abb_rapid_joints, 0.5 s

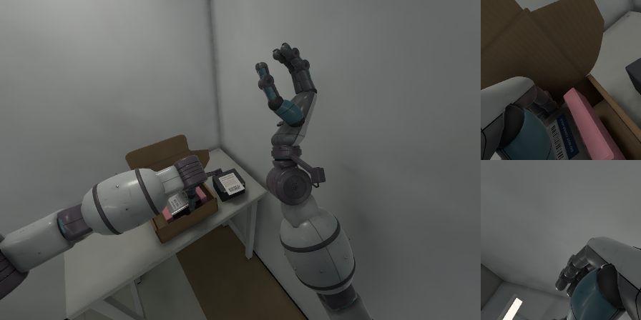R joints 25 14 -13 135 89 22 23, 547 -163 612, 32 51 80, 56 -78 27, 46, tips 21 25 153, 30 91 155, 6 92 154. L joints 73 34 -75 107 26 -101 87, 682 105 97, -6 11 -99, -90 -43 1, 95, tips 22 -1 154, 30 -117 155, 6 -117 155. Torso joints 525. Base. Camera 164 -17 709, 75 -15 -65, -20 -98 0
T_ROB_R: MoveAbsJ [25.1,13.5,-12.5,135.5,89.1,22.0,22.5], vmax, fine, tool0;
T_ROB_R: g_MoveTo 45.9;
T_ROB_R: Set_thumb [21.4,25.0,153.3];
T_ROB_R: Set_index [29.8,90.8,154.7];
T_ROB_R: Set_middle [5.8,91.6,154.4];
T_ROB_L: MoveAbsJ [72.7,33.7,-75.3,106.7,25.6,-100.9,87.2], vmax, fine, tool0;
T_ROB_L: g_MoveTo 95.4;
T_ROB_L: Set_thumb [21.6,-1.0,153.9];
T_ROB_L: Set_index [29.5,-116.6,155.1];
T_ROB_L: Set_middle [5.5,-117.0,154.7];
Set_torso [525.4];
Set_base [0.0,0.0,0.0];

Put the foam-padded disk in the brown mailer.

T_ROB_R: MoveAbsJ [24.9,13.6,-12.6,135.5,88.8,22.1,22.8], vmax, fine, tool0;
T_ROB_R: g_MoveTo 45.7;
T_ROB_R: Set_thumb [21.4,24.8,153.3];
T_ROB_R: Set_index [29.8,91.0,154.8];
T_ROB_R: Set_middle [5.8,91.9,154.4];
T_ROB_L: MoveAbsJ [70.6,31.7,-78.2,101.4,22.6,-98.0,87.4], vmax, fine, tool0;
T_ROB_L: g_MoveTo 80.5;
T_ROB_L: Set_thumb [22.7,-35.8,152.9];
T_ROB_L: Set_index [29.0,-94.0,156.1];
T_ROB_L: Set_middle [5.8,-104.6,154.4];
Set_base [0.0,-0.1,0.0];
